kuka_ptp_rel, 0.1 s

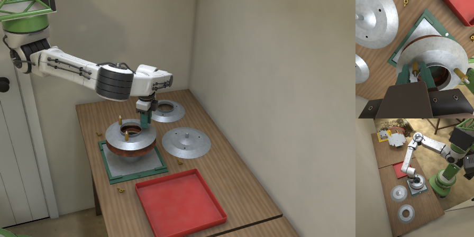R joints 77 96 -113 110 -92 67 -90, 685 -170 168, 0 0 -100, -85 -53 0, 27. Torso joints 557. Base. Camera 5 -1142 1044, 54 61 -58, 78 -63 6

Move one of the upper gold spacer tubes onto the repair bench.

GRIP(9.3)
